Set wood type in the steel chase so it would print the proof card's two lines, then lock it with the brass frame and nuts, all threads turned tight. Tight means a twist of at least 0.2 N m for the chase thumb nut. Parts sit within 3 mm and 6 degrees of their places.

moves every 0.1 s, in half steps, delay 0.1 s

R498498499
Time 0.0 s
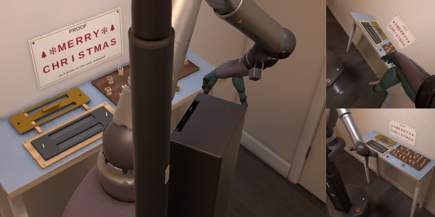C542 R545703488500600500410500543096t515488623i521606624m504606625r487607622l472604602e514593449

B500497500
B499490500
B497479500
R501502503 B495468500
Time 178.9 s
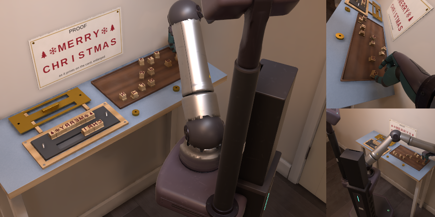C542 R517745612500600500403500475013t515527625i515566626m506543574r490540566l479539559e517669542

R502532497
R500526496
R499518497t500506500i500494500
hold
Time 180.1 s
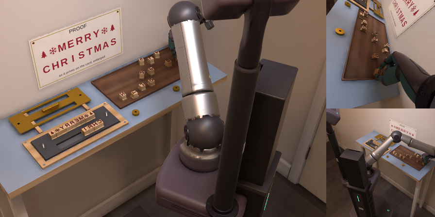C542 R517751612500600499403500476005t515532624i516560626m506544571r490540562l479539557e517671544

Ri502484494m500500497r500500497l501501498
R502492497m500500497l500500498
R502484497m500500497r500501497l500500498
R500464496500498500500
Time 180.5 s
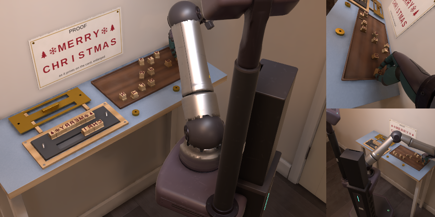C542 R517750612500600499403500476005t515533624i517560626m507544567r490540559l479540554e517671544

R495444490500496500500m500500497l500501498
R481436471501486498500
R462440445501472498500t503516495m500501498r499501499e473460457
R440458416501458498500e459454442
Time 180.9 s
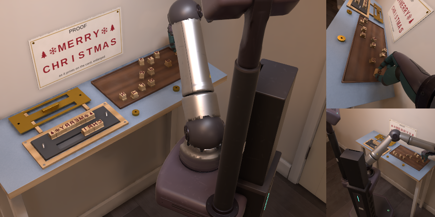C542 R515742609501600500404500471005t515533624i516560626m507544564r490541557l478541552e517668541

R423476394501446498500e451450433
R415490381502440497500r500501499e453450422
R414496376502438497500e458450418
R412498374502436497500e465454418
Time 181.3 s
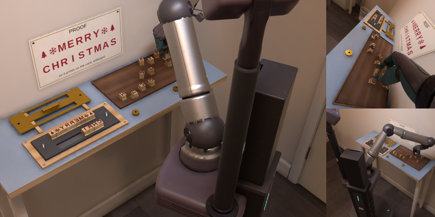C542 R502738592502600501418502443005t515532624i516560626m507545563r490542556l478541551e509659530

R412498374501436498500e472458418
R412498374501436498500e479462418
R412498374501438498500e485466419
R412498374504438498500e490468422
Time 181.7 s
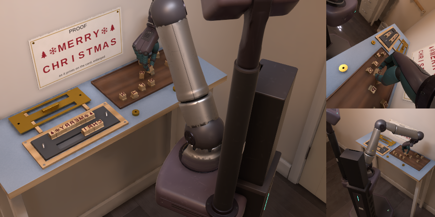C542 R487738570502600504445504417005t515532624i516560626m507545563r490542556l478541551e504651515

R414498376504438498500e493472426
R414498376503436499500
R414498376503436499500
R414498376503436499500
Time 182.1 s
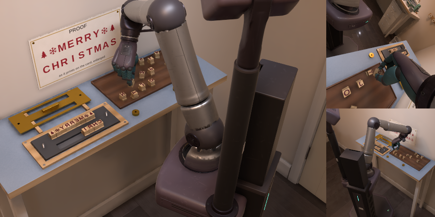C542 R472738549501600507480507402005t515532624i516560626m507545563r490542556l478541551e503646502

R415498377503438499500
R416498375502438501500
R415498377502438501500
R415502377503438502500e473504464
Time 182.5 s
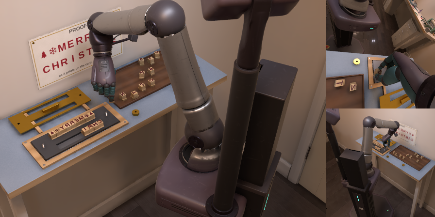C542 R456737528499600509518509402005t515532624i516560626m507545563r490542556l478541551e502644494

R414506378503438502500
R420516384503442502500
R428524397501448503500
R449524424501462503500
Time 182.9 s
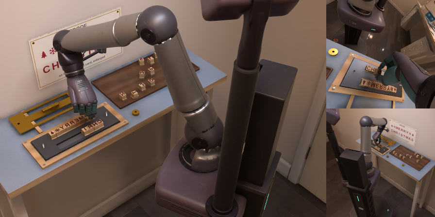C542 R442739507495599510552511415005t515532624i516560626m507545563r490542556l478541551e497645488

R468518453499474502500
R488508478
hold
R501500498
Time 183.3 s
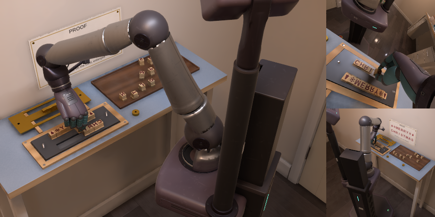C542 R436742498493599509564512424005t515532624i516560626m507545563r490542556l478541551e492647486

hold
hold
R502498501
hold
R502498504
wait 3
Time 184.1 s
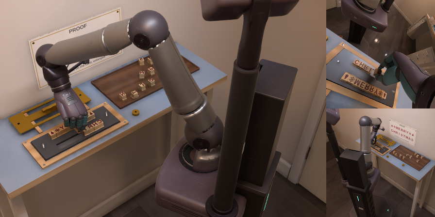C542 R436742499493599509564511424005t515532624i516560626m507545563r490542556l478541551e492647486

R503510502500504500500
R505520503500508500500
R507526504
R507526504t504516495r500501499
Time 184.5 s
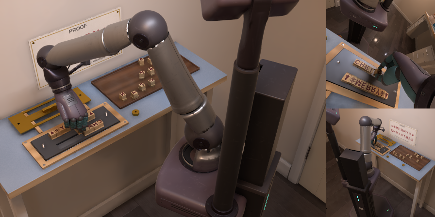C542 R436744499493599509562511422005t515532624i516560626m507545563r490542556l478541551e491648486

R507522504499502502500
R505516503
R504508500498500499500
R506504499497500498500
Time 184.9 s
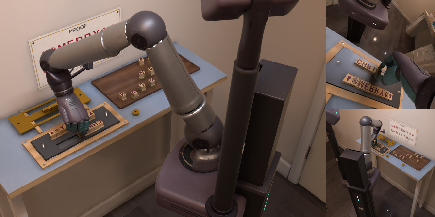C542 R436748499493599509561511421005t517532624i516560626m507545563r490543556l478541551e490648487

R502504501491500492500
R500506504488500490500
R498506506486500489500
R498506506489500491500
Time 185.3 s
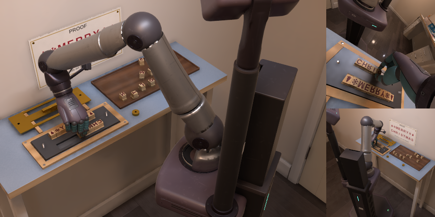C542 R436749499497600504561504421005t517532624i516560626m507545563r490543556l478541551e488650489

hold
R501502503497500498500
hold
hold
